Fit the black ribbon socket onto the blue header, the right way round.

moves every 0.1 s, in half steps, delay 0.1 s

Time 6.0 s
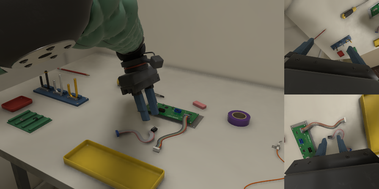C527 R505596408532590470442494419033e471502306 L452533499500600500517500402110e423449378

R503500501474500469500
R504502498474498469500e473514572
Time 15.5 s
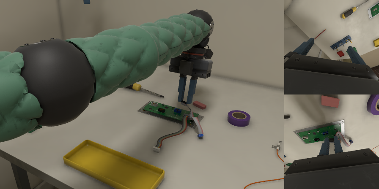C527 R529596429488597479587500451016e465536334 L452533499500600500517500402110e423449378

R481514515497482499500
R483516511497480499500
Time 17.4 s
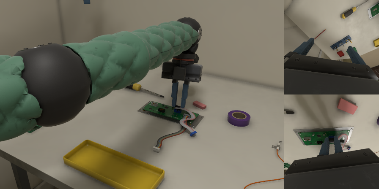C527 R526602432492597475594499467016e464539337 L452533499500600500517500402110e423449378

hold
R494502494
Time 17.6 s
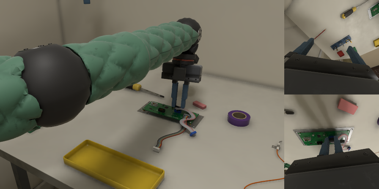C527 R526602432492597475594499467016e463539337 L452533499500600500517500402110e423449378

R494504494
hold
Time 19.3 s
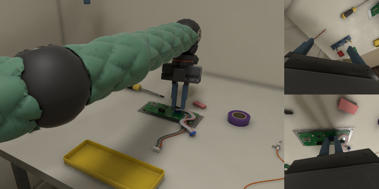C527 R526602432492597475594499467016e464539337 L452534500500600500517500402110e423449378

R494506494
R495508496
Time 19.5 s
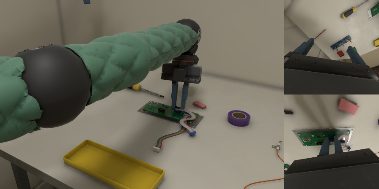C527 R526602432493597475594499467016e464539337 L452533499500600500517500402110e423449378

R495510496
R495512496
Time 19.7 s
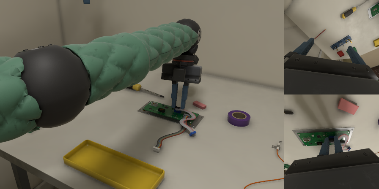C527 R526602432492597475594499467016e463539338 L451533499500600500517500402110e423449378

hold
hold
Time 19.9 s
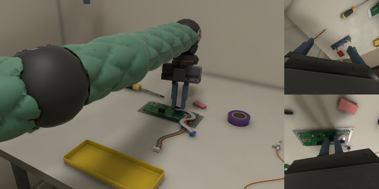C527 R526603432493597475594499467016e463539338 L452533499500600500517500402110e423449378

R495510496
R495506496
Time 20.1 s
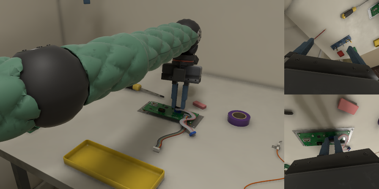C527 R526603432492596475594499467016e463540338 L452533499500600500517500402110e423449378

hold
R496506497
hold
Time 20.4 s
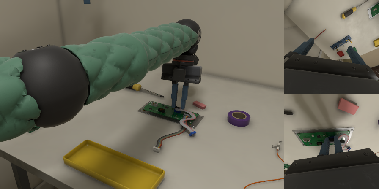C527 R526603432492596475594499467016e463540338 L452533499500600500517500402110e423449378

R497506499
hold
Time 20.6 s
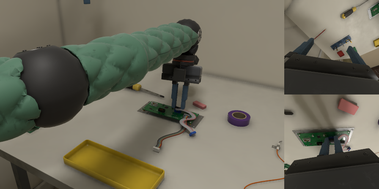C527 R526603432492596475594499466016e462540339 L452533499500600500517500402110e423449378

hold
R498506496
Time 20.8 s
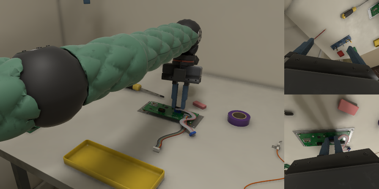C527 R526603433492596475594499467016e462540339 L452533499500600500517500402110e423449378

R497506495
hold
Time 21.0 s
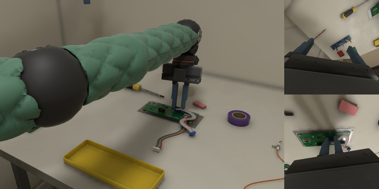C527 R526603433492596475594499466016e462540339 L452533499500600500517500402110e423449378

hold
R497508495
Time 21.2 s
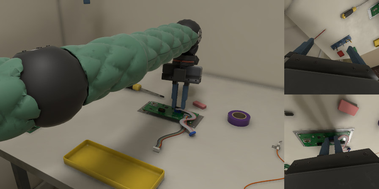C527 R526603433492597475594499466016e462540339 L452533499500600500517500402110e423449378

R494510494
R494514494
R496514493
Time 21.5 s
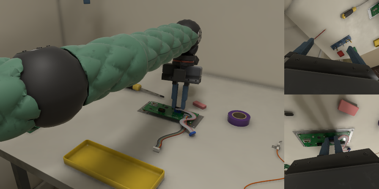C527 R526603433492597475594499466016e463540339 L452533499500600500517500402110e423449378

R496516493
R496516493
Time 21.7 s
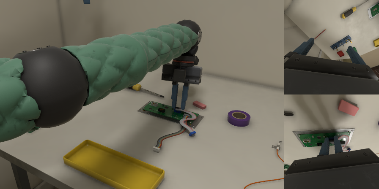C527 R526603433492597475594499466016e463540339 L451533499500600500517500402110e423449378

hold
R496518493
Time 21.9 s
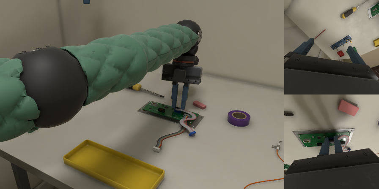C527 R526603433492597475594499466016e462540339 L451533499500600500517500402110e424449378

hold
hold
R495508496
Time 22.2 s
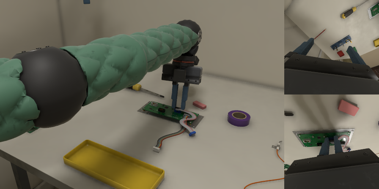C527 R526603433492597475594499466016e462540339 L452533499500600500517500402110e424449378

R495500496500500500510
R495498496500500500506
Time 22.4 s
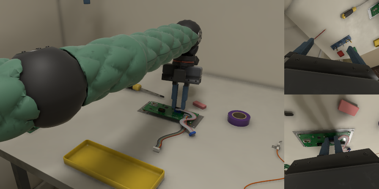C527 R526603433492597475594500466016e462540339 L452534499500600500517500402110e424449378

hold
hold
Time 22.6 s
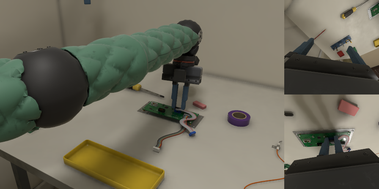C527 R527604433491596475594500466022e462540339 L452534499500600500517500402110e423449378

R495494496
R497486495504500498500
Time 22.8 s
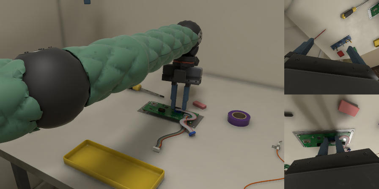C527 R527603433492596475594499466022e463540339 L452533499500600500517500402110e423449378

R498478496505502497478 L498496496
R500474496512510493500
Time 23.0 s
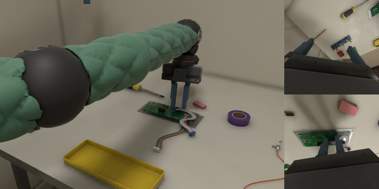C527 R527602433493597477594499466004e464539337 L452533499500600500517500402110e423449378

R498476496518516492500
R498484492524520489500
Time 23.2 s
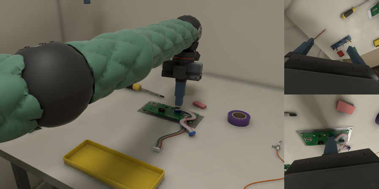C527 R527599433494598483592498461000e467536331 L452533499500600500517500402110e423449378

R496492493524520489500
R496500493522518490500
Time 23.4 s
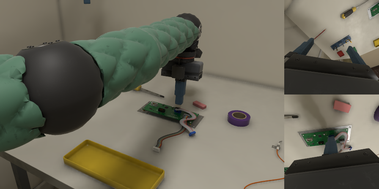C527 R527599432498600493588498453000e472534323 L452533499500600500517500402110e423449378

R495504496518514495500
R496504497510510497500
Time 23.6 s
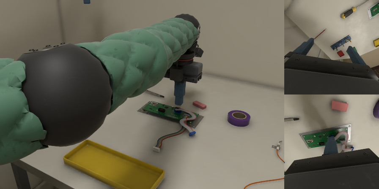C527 R526599432500600498586499450000e474533317 L452533499500600500517500402110e423449378

hold
hold
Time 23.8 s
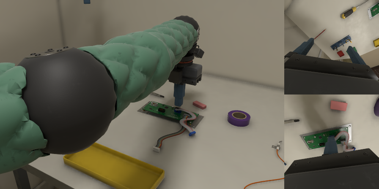C527 R526600432500600499585500448000e475534316 L452533499500600500517500402110e423449378

L496496497
hold
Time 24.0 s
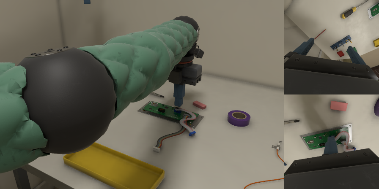C527 R526600432500600499585500448000e475534316 L452533499500600500517500402110e423449378

hold
R498502496
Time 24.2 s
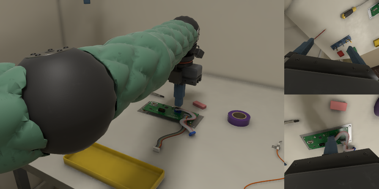C527 R526600432500600499585500448000e475534316 L452533499500600500517500402110e423449378

R499506498
R499510498 L499498498
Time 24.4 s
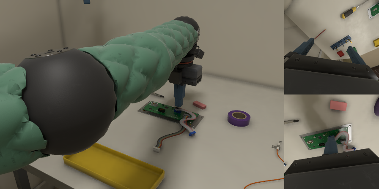C527 R527601432500600499585500448000e475534316 L452533499500600500517500402110e423449378

R498508496
R498506496
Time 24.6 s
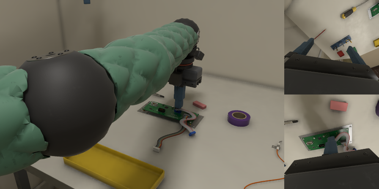C527 R527602432500600499585500448000e475535316 L452534499500600500517500402110e423449378

R498508496
R496510497
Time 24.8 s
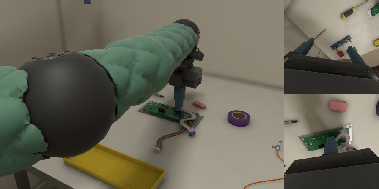C527 R527602432500600499585500448000e475535316 L452533499500600500517500402110e423449378

R496514497
R496516497
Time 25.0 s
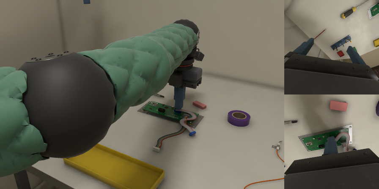C527 R527602432500600500585500448000e475535316 L452533499500600500517500402110e424449378

R496518497
hold
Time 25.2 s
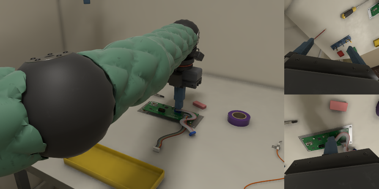C527 R527602432500600500585500448000e475535317 L452533499500600500517500402110e424449378

L499496498
hold
hold
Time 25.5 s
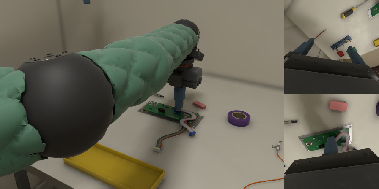C527 R527602432500600499585500448000e475535317 L452533499500600500517500402110e424449379

R496522497
R496526497
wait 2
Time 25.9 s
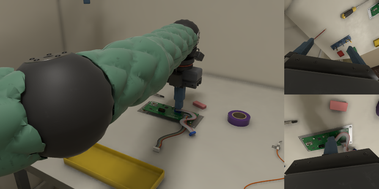C527 R527602432500600500585500448000e475536317 L451533499500600500517500402110e424449379

hold
R496500497
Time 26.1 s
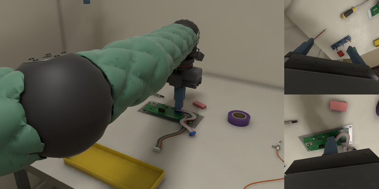C527 R527602432500600499585500448000e474536317 L452533499500600500517500402110e424450379

R496474497500500500540
R496446497502500499540
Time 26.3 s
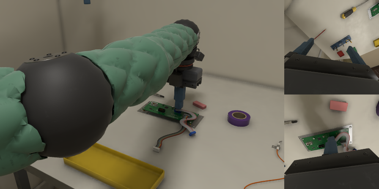C527 R527602432500600499585500448003e474535317 L452534500500600500517500402110e424450379

R494420497502500499540
R493412495502500499530
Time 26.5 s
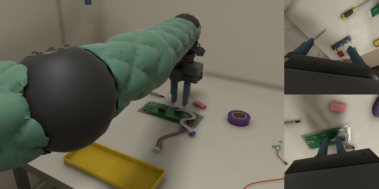C527 R527594432500600500585500448043e475530316 L452534500500600500517500402110e423449378

R495420496
R499434498
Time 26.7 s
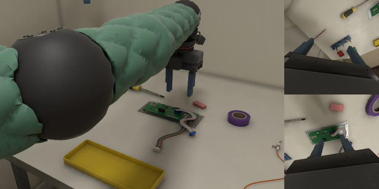C527 R526584432500600500585500448055e474526315 L451533499500600500517500402110e423449378

R499454498
R499474498
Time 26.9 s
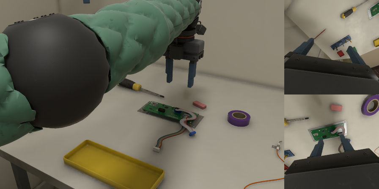C527 R526580432500600500585500448055e473524316 L452533499500600500517500402110e423449378

hold
hold
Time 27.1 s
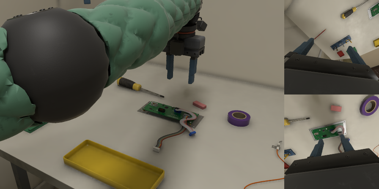C527 R527579432500600500585500448055e473523316 L452533499500600500517500402110e423449378

hold
hold
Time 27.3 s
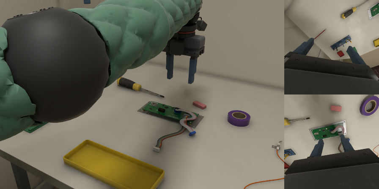C527 R526579432500600500585500448055e473523316 L452533499500600500517500402110e423449378

hold
hold
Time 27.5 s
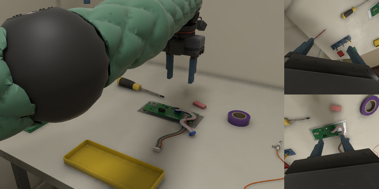C527 R526579432500600500585500448055e473523316 L452533499500600500517500402110e423449378

hold
hold
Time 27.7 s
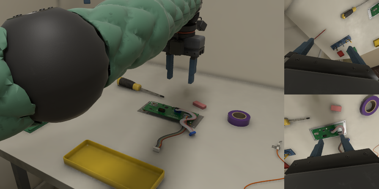C527 R526580432500600500585500448055e473523316 L452533499500600500517500402110e423449378

hold
hold
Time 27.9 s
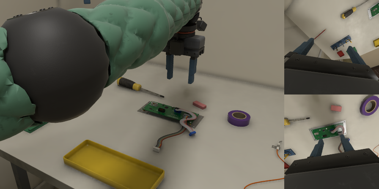C527 R526580432500600500585500448055e473523316 L452533499500600500517500402110e423449378

hold
hold
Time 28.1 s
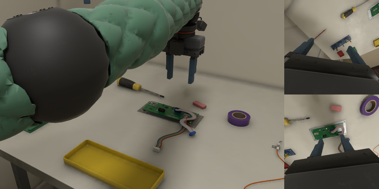C527 R526579432500600500585500448055e473523316 L452533499500600500517500402110e423449378

done
